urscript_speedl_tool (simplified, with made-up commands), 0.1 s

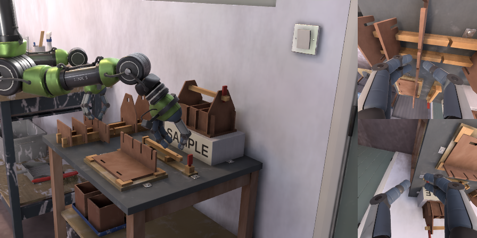R -2 383 995, 21 93 30, -83 1 56, 28, tips 0 -23 145, 12 22 147, -12 22 147. L -313 460 1460, 4 95 -30, 80 14 58, 22, tips 0 20 145, 12 -19 146, -12 -18 147. Base. Camera 553, 1 30 95, 100 -3 0

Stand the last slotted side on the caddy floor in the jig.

right: speedl(in_tool([0.000, 0.000, 0.000, 0.00, 0.00, 0.00]), a=5)
right: rq_move(199)
right: set_thumb([0.000, 0.000, 0.000])
right: set_index([0.000, 0.000, 0.000])
right: set_middle([0.000, 0.000, 0.000])
left: speedl(in_tool([0.021, 0.011, 0.077, 0.00, 0.05, 0.04]), a=5)
left: rq_move(226)
left: set_thumb([0.000, -0.014, 0.000])
left: set_index([0.000, 0.014, 0.000])
left: set_middle([0.000, 0.020, 0.000])
set_base([0.000, 0.000, 0.00])
